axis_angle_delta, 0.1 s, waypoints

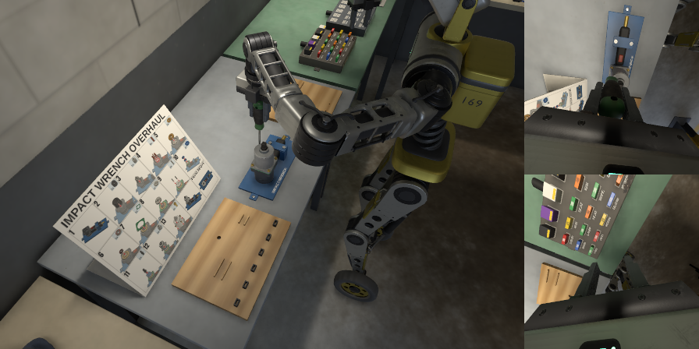R 329 -430 190, 0 0 -100, -77 -64 0, 46. L 438 265 248, 1 -1 -100, -100 8 -1, 32. Base. Camera 126 927 911, 26 -56 -79, -91 -42 0

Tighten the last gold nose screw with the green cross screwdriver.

right position: 0.0 0.0 0.0
left position: 0.0 0.0 -0.3; rotation: 0.00 0.00 -1.00 5.0; gripper: 0.0
base: 0.0 0.0 0.0
